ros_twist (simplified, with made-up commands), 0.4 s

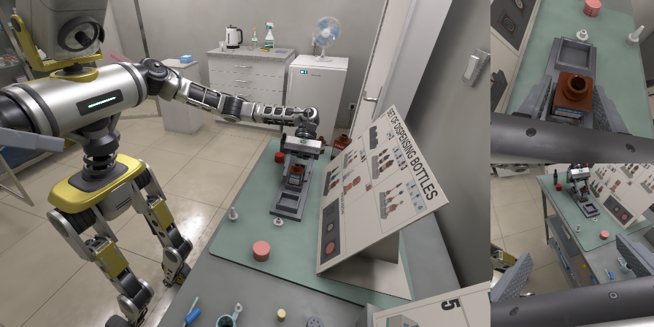R 281 -205 343, 34 78 -52, 93 -20 31, 110. L 552 260 68, 11 -80 -59, -99 -13 0, 54. Camera 700 -344 525, -39 73 -56, 88 47 0

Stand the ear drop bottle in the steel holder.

right_twist: {linear: {x: 0.000, y: 0.000, z: 0.000}, angular: {x: 0.00, y: 0.00, z: 0.00}}
right_gripper: {position: 0.110}
left_twist: {linear: {x: -0.004, y: 0.032, z: 0.036}, angular: {x: 0.00, y: 0.00, z: 0.00}}
left_gripper: {position: 0.054}
